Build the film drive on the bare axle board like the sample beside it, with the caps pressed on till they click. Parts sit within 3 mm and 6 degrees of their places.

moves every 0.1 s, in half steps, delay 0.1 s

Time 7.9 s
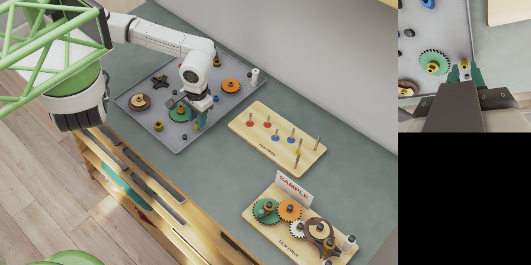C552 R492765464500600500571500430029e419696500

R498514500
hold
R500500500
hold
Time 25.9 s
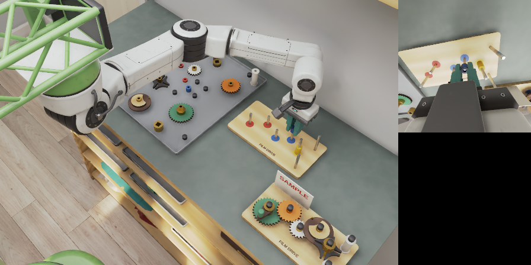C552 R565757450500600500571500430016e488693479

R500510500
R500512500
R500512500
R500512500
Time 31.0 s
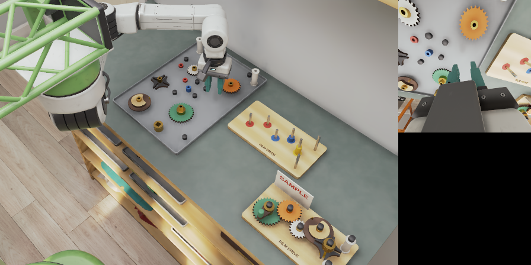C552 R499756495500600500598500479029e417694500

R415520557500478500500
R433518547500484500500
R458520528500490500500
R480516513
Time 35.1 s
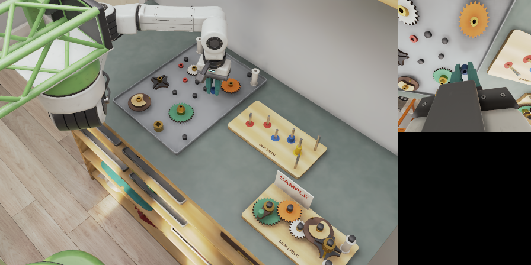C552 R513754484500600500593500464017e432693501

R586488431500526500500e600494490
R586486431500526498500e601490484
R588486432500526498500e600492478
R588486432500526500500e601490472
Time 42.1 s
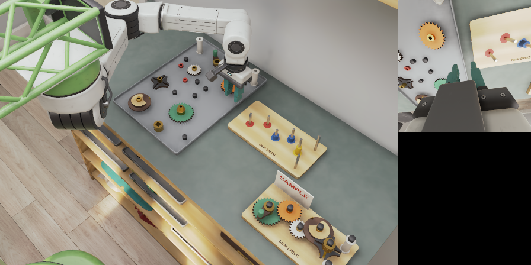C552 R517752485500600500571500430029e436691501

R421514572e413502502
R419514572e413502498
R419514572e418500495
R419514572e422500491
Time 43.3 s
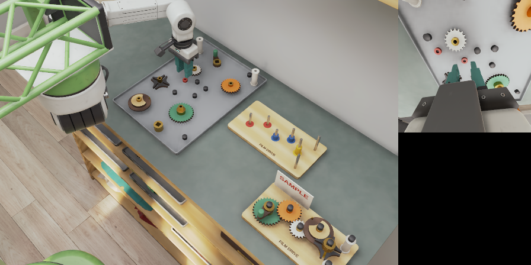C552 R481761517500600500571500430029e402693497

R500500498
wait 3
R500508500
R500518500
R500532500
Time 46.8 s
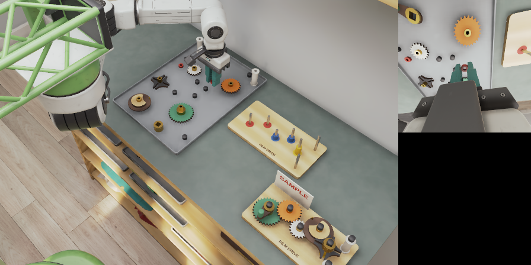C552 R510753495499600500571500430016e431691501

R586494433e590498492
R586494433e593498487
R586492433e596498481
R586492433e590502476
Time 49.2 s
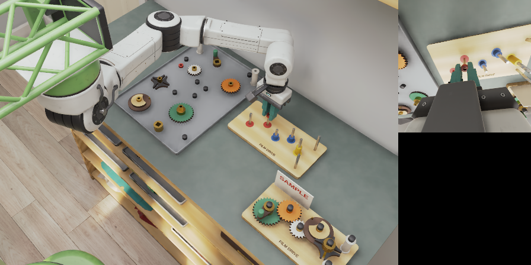C552 R549758466500600500571500430016e470694490

R500510500
R500510500
R500510500
R500512500
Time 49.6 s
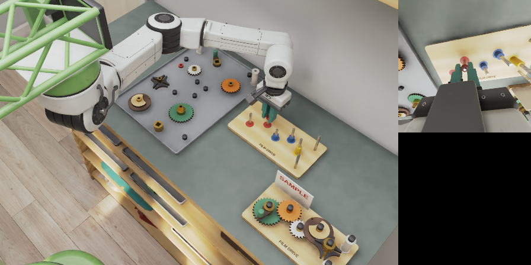C552 R549760466500600500571500430016e470695490

R500512500
R500512500
R500510500
R500510500
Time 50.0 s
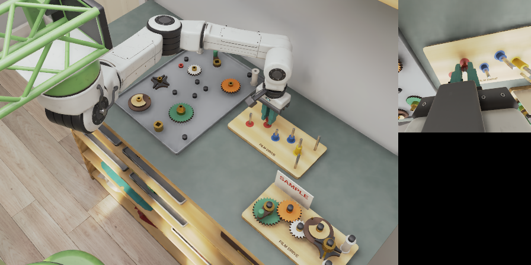C552 R549763466500600500571500430016e470697490

R500510500
R498512500
R498512500
R500512500
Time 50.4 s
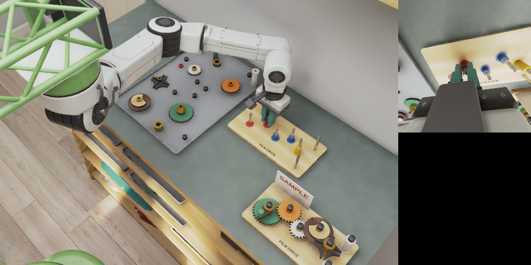C552 R549765466500600500571500430016e470698489

R500510500
R500512498
R500512498
R500508500
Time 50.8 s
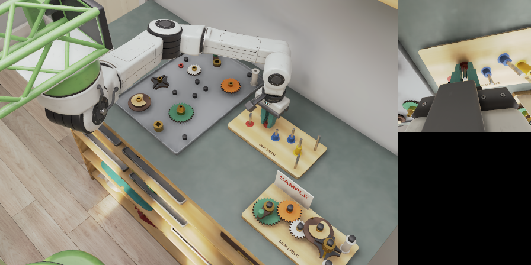C552 R549768466500600500571500430016e470700489

R500504500
R500500500
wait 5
R500500500500500500513
hold
hold
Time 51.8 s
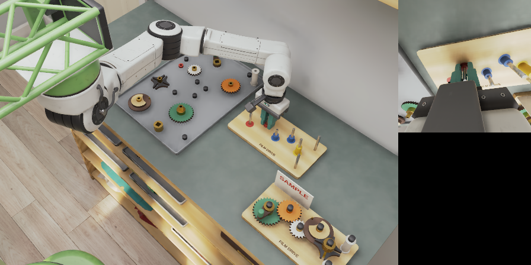C552 R549768466500600500571500430018e470700489

hold
hold
hold
R500490500
R498476500
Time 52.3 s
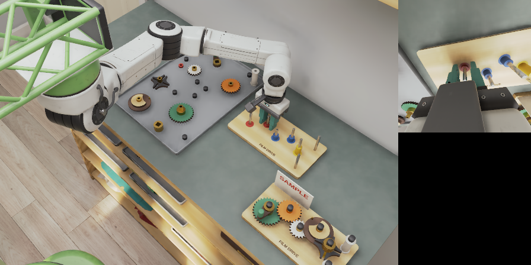C552 R549768466500600500571500430029e470700489

R498454500
R498430500
R490418511500502500500
R472428528500506500500e468460524
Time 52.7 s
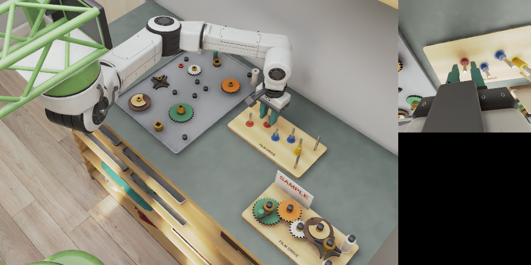C552 R548757466500600500571500430029e469694491

R451450548500510500500e445468531
R433474563500514500500e425482534
R423494574500516500500e411496532
R421506578500516500500e412502526
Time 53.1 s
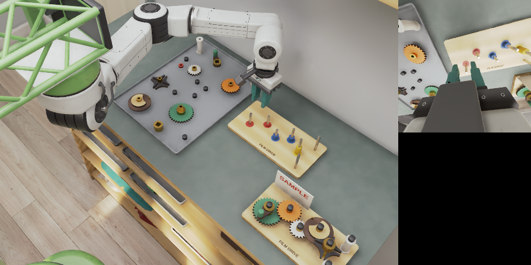C552 R537748477500600500565500424029e455690498

R421512576500516500500e412502520
R421514576500516502500e415506514
R421514576500516502500e416504510
R421514576500516500500e418502507
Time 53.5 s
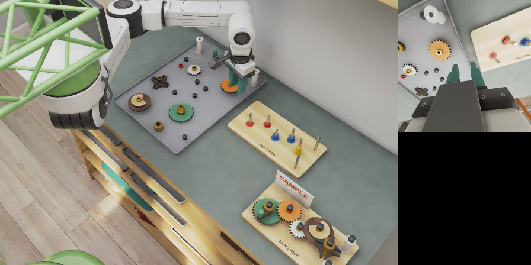C552 R521751493500600500556500417029e437691501

R421514576500516500500e419500503
R421514576500516500500e423500499
R421514576500518500500e430502496
R421514578500518500500e436500495
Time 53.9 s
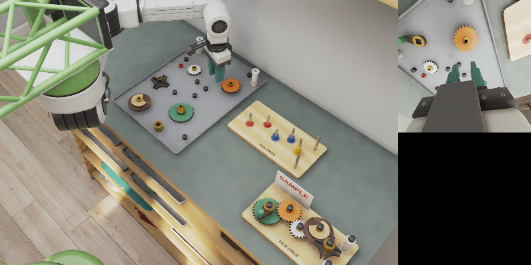C552 R504754509500600500545499411029e420691501

R421514576500516500500
R421514576502516500500
R423514574502516500500
R428514571500516500500e457498490
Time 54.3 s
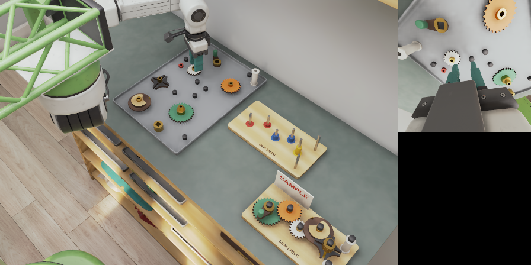C552 R487757525500600500534500406029e408692499

R441516558500512500500
R461516537502508500500
R481516518
hold
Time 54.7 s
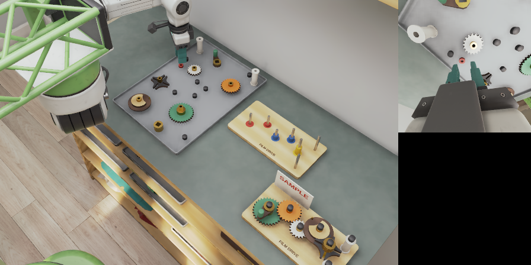C552 R477761535500600500527500404029e404692498

hold
hold
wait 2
R500508500
R500518500
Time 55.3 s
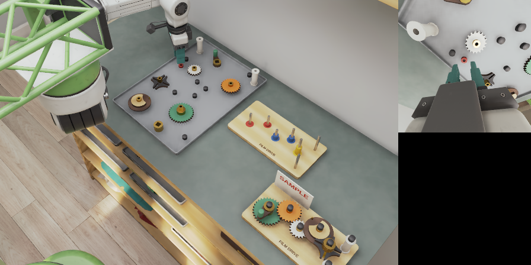C552 R476761535500600500527500404029e404693498

R500532500
R500542500
R500538500
R500524500
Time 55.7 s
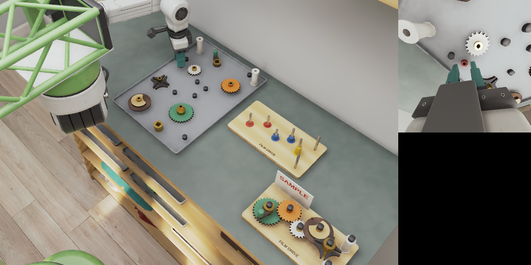C552 R476768535500600500527500404029e405697497

R500510500
hold
R500500500
hold
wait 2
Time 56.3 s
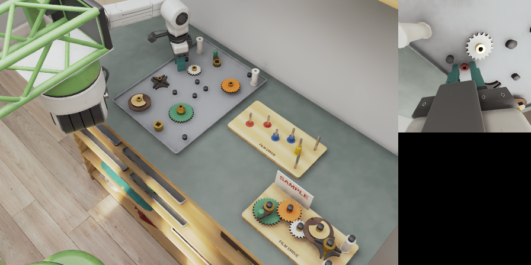C552 R476771536500600500527500404029e405698497

R500498500500500500471
hold
hold
hold
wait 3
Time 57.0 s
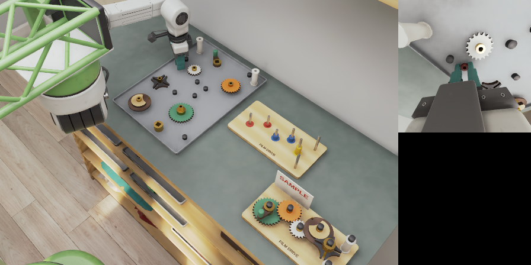C552 R476771536500600500527500404017e405698497

hold
R502492498
R503480496
R512464484500496500500e501476506
R529450464498492500500
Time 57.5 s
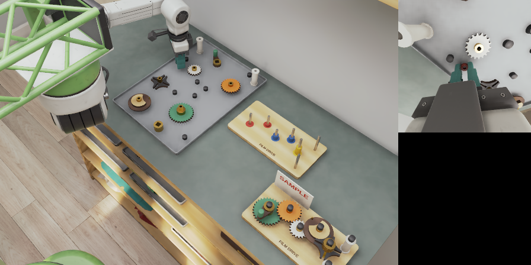C552 R477767534500600500528500404017e404696497

R548450442498488500500
R561460428500484500500
R566474418500482502500e535492509
R568482415500482502500e547492511
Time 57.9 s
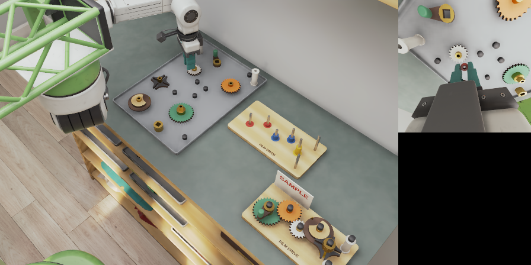C552 R491758518500600500539500408017e410693499

R568486415498482500500e551498509
R570488415498482500500e555500508
R570486415500482500500
R570486415500482500500
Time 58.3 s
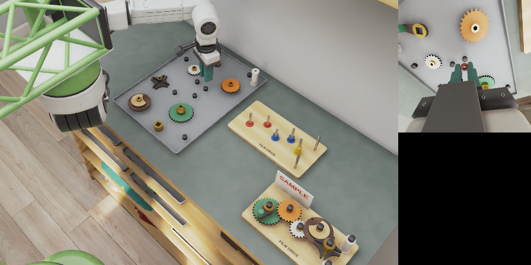C552 R504756503500600500549500413017e422692501

R568488415500482500500
R570488415500482500500e575502498
R570486415500482500500e579498495
R570486415500482500500e582498491
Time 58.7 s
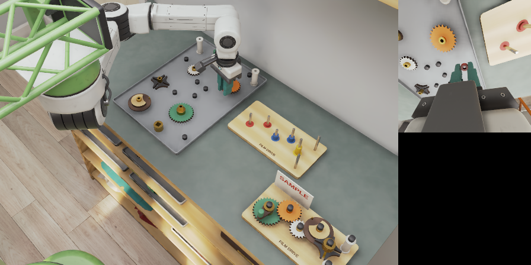C552 R518753485500600500560500420017e438693500

R568488417500482500500e585502486
R565490422500482500500e579504483
R553494437498486498500e565502483
R534504456498492498500
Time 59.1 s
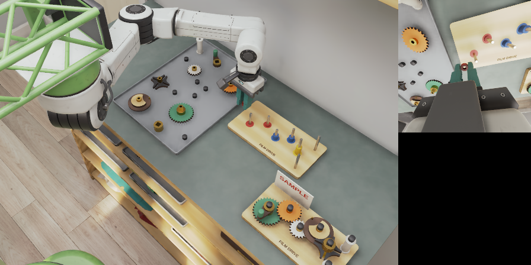C552 R532751469500600500570500428017e454693497

R517508478500496500500
R507506491500498500500
hold
hold
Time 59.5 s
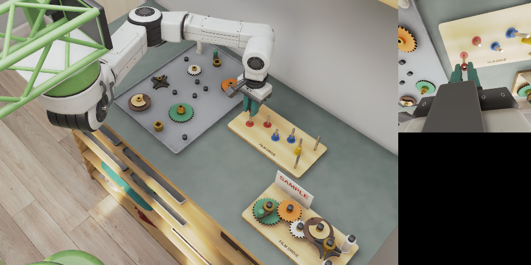C552 R534752466500600500571500430017e457694496

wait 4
R498502500
R498506500
R498510500
R500512502
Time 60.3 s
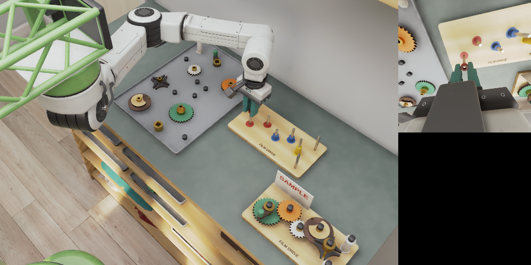C552 R534754466500600500571500430017e457695496

R500512502
R500510500
R500510498
R500512500
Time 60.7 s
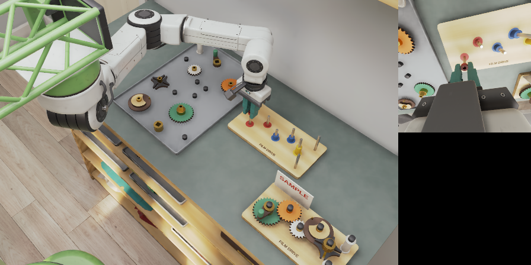C552 R534756466500600500571500430017e457696496

R500512500
R500512500
R500512500
R500512500
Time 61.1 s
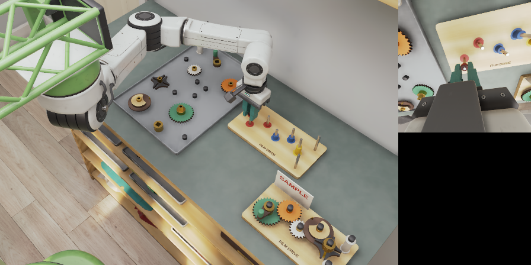C552 R534759466500600500571500430017e457698495

R498510500
R498510500
R500510500
R500512500
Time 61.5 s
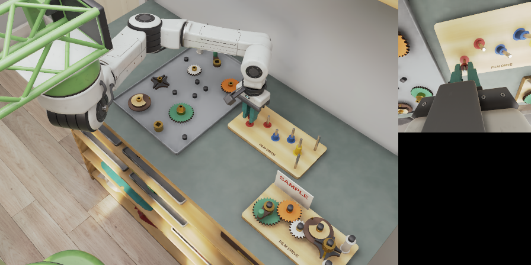C552 R534761466500600500571500430017e456699495

R500512500
R500512500
R500512500
R500510500
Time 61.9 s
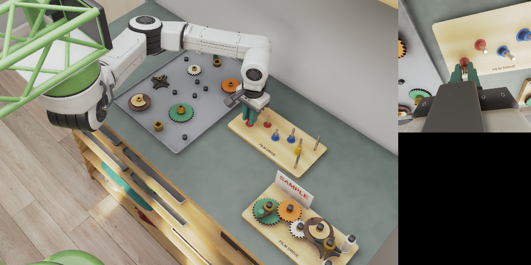C552 R534764466500600500571500430017e456701495

R498510500
R498512500
R500512500e502496500
R500512500e502496500
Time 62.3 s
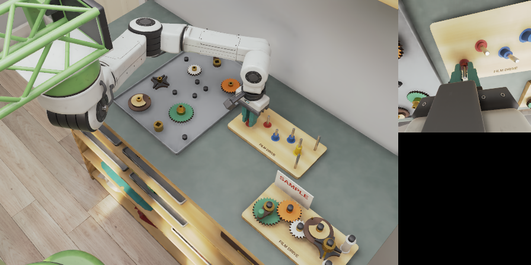C552 R534766466500600500571500430017e456701494

R500510500e502504498
R500510500
R500510500
hold
